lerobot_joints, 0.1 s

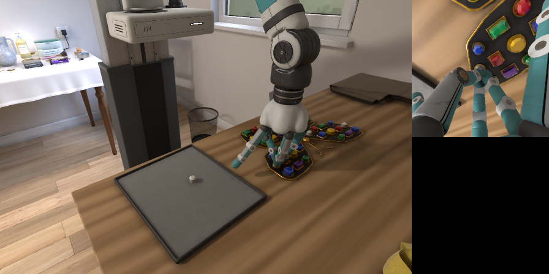R joints -3 56 88 0 35 3, 642 34 34, 0 0 -100, 100 0 0, 0, tips 0 -5 146, 108 -35 134, 6 3 150, -6 4 150, -106 -35 135. Torso joints 744. Camera 931 -385 385, -70 50 -52, 59 81 -2
{"j1.pos": -3.2, "j2.pos": 56.4, "j3.pos": 88.4, "j4.pos": 0.3, "j5.pos": 35.0, "j6.pos": 2.9, "grip.pos": 0, "thumb_x.pos": 0.0, "thumb_y.pos": -4.7, "thumb_z.pos": 145.7, "index_x.pos": 107.6, "index_y.pos": -35.2, "index_z.pos": 133.9, "middle_x.pos": 6.0, "middle_y.pos": 3.4, "middle_z.pos": 149.9, "ring_x.pos": -5.9, "ring_y.pos": 3.8, "ring_z.pos": 150.0, "little_x.pos": -105.9, "little_y.pos": -34.6, "little_z.pos": 135.3, "t1.pos": 744.5}

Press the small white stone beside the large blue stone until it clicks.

{"j1.pos": -3.2, "j2.pos": 58.1, "j3.pos": 87.5, "j4.pos": 0.3, "j5.pos": 34.3, "j6.pos": 2.9, "grip.pos": 0, "thumb_x.pos": 0.0, "thumb_y.pos": 2.7, "thumb_z.pos": 142.3, "index_x.pos": 100.4, "index_y.pos": -32.9, "index_z.pos": 139.7, "middle_x.pos": -3.0, "middle_y.pos": -4.5, "middle_z.pos": 144.9, "ring_x.pos": 2.6, "ring_y.pos": -3.6, "ring_z.pos": 145.0, "little_x.pos": -99.3, "little_y.pos": -32.7, "little_z.pos": 139.7, "t1.pos": 744.1}
